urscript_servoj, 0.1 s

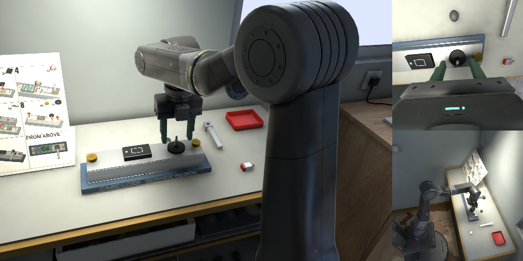R joints -16 29 75 0 76 16, 562 72 113, 0 0 -100, 0 -100 0, 58. Torso joints 333. Base. Camera -51 255 587, 76 -29 -58, -31 -95 7
servoj([-0.2709, 0.5071, 1.3102, 0.0006, 1.3254, 0.2747])
rq_move(122)
set_torso([0.333])
set_base([0.000, 0.000, 0.0000])

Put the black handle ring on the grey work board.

servoj([-0.2709, 0.5235, 1.3331, 0.0008, 1.2846, 0.2747])
set_base([0.000, 0.000, -0.0003])
